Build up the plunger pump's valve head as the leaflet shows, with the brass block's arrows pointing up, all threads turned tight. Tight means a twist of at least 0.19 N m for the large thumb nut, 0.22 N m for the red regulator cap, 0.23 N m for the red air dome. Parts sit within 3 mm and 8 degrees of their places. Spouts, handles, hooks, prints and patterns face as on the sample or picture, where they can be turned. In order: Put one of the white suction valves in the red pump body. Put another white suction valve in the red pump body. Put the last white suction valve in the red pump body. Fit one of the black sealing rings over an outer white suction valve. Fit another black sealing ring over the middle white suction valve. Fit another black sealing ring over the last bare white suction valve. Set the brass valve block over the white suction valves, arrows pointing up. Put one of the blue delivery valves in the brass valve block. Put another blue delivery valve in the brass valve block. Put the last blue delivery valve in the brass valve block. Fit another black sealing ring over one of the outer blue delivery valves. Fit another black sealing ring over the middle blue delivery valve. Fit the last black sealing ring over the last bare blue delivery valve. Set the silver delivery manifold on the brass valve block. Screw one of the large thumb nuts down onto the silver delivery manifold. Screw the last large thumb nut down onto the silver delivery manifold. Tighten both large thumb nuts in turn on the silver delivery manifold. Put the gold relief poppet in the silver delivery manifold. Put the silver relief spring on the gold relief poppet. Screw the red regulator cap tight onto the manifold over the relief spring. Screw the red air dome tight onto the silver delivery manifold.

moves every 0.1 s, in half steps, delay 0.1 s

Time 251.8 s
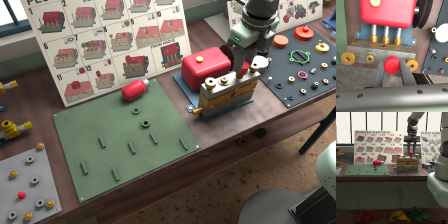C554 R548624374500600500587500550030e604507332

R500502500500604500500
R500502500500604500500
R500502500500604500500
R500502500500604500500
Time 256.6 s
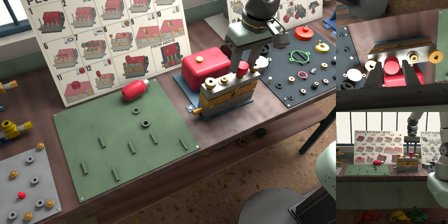C554 R548624374500600500412500453040e599507328

R500500500500398500500
R500500500500396500500
R500500500500396500500
R500500500500398500500
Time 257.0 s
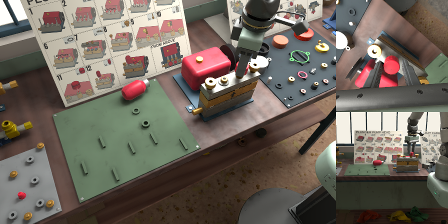C554 R548624374500600500482500402040e600507329

R500500500500398500500
R500500500500396500500
R500500500500396500500
R500500500500396500500
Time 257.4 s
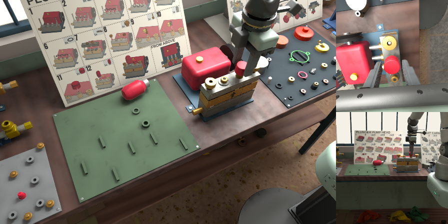C554 R548624374500600499557500418040e601507330

R500500500500396500500
R500500500500398500500e511500510
R500500500500398500500
R501500502500396500500
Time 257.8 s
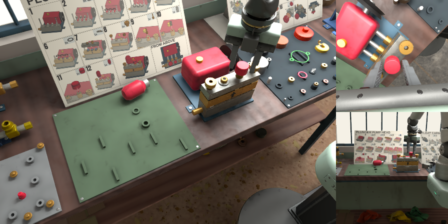C554 R548624374500600499599500484040e603507332

R500500500501396502500
R500500500501400502500
R500500500500418500500
R500500500500440500500
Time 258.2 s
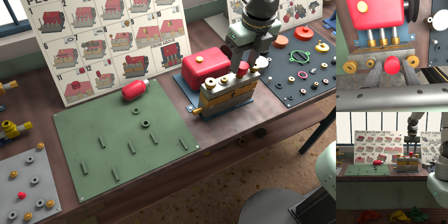C554 R548624374500600500582500557040e604507333

R500500500500466500500
hold
hold
R500500500500530500483
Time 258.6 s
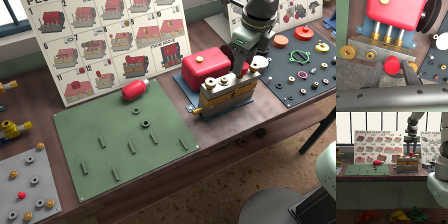C554 R548624374500600500568500573040e604507333

R500500500500560500500
R500500500500582500500
R500500500500596500500
R500500500500602500500
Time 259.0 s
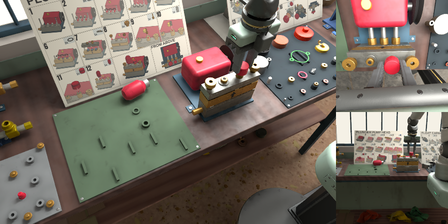C554 R548624374500600500595500532031e603507332

R500500500500602500490
R500500500500602500500
R500500500502604499500
R500500500502604499500
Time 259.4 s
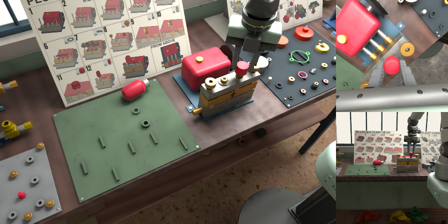C554 R548625374500600499589500455031e602507331

R500500500500604500500
R500500500502604499500
R500500500502602499500e499500498
R500500500502602499500
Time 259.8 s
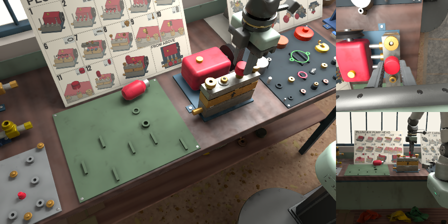C554 R548625374500600499530499405031e601507330

R498500501502604499500
R498500501502604499500
R498500501502602499500
R498500501502604499500
